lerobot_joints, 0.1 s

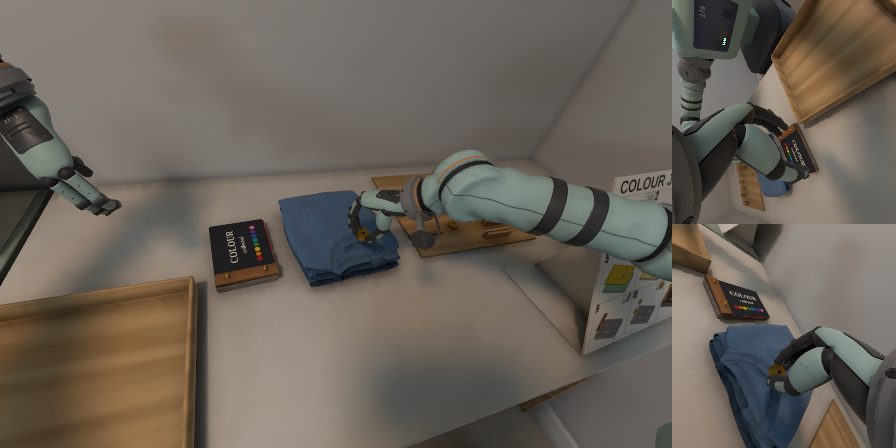R joints 57 92 -37 121 90 -52 40, 551 -270 92, 11 8 -99, 89 44 13, 16, tips 13 24 104, 18 51 105, 3 53 105. L joints 118 45 -87 51 -80 113 7, 649 102 180, 36 -29 -89, 90 36 25, 56, tips 12 -5 104, 18 -74 105, 4 -74 105. Torso joints 110. Base. Head -24 26. Camera 246 -39 452, 64 -37 -68, -39 -91 13
{"right_j1.pos": 57.2, "right_j2.pos": 92.2, "right_j3.pos": -37.0, "right_j4.pos": 120.7, "right_j5.pos": 89.9, "right_j6.pos": -52.3, "right_j7.pos": 40.5, "right_grip.pos": 20, "right_thumb_x.pos": 13.3, "right_thumb_y.pos": 23.7, "right_thumb_z.pos": 104.2, "right_index_x.pos": 17.7, "right_index_y.pos": 51.4, "right_index_z.pos": 104.9, "right_middle_x.pos": 3.4, "right_middle_y.pos": 53.1, "right_middle_z.pos": 105.3, "left_j1.pos": 118.4, "left_j2.pos": 44.6, "left_j3.pos": -87.0, "left_j4.pos": 50.6, "left_j5.pos": -79.6, "left_j6.pos": 113.3, "left_j7.pos": 6.8, "left_grip.pos": 70, "left_thumb_x.pos": 12.4, "left_thumb_y.pos": -4.8, "left_thumb_z.pos": 104.2, "left_index_x.pos": 18.1, "left_index_y.pos": -73.8, "left_index_z.pos": 105.4, "left_middle_x.pos": 3.5, "left_middle_y.pos": -73.7, "left_middle_z.pos": 105.4, "t1.pos": 109.8, "forward.pos": 0.0, "left.pos": 0.0, "turn_left.pos": 0.0, "pan.pos": -24.1, "tilt.pos": 26.1}

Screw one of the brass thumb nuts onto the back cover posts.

{"right_j1.pos": 65.2, "right_j2.pos": 81.4, "right_j3.pos": -40.1, "right_j4.pos": 118.4, "right_j5.pos": 94.0, "right_j6.pos": -59.3, "right_j7.pos": 30.6, "right_grip.pos": 2, "right_thumb_x.pos": 13.8, "right_thumb_y.pos": 37.6, "right_thumb_z.pos": 100.2, "right_index_x.pos": 17.6, "right_index_y.pos": 43.5, "right_index_z.pos": 102.1, "right_middle_x.pos": 3.9, "right_middle_y.pos": 46.8, "right_middle_z.pos": 103.0, "left_j1.pos": 118.6, "left_j2.pos": 44.5, "left_j3.pos": -87.1, "left_j4.pos": 50.4, "left_j5.pos": -79.7, "left_j6.pos": 113.7, "left_j7.pos": 6.4, "left_grip.pos": 70, "left_thumb_x.pos": 12.4, "left_thumb_y.pos": -4.7, "left_thumb_z.pos": 104.1, "left_index_x.pos": 18.0, "left_index_y.pos": -74.0, "left_index_z.pos": 105.4, "left_middle_x.pos": 3.6, "left_middle_y.pos": -73.9, "left_middle_z.pos": 105.4, "t1.pos": 109.3, "forward.pos": 0.0, "left.pos": 0.0, "turn_left.pos": 0.0, "pan.pos": -24.1, "tilt.pos": 26.0}
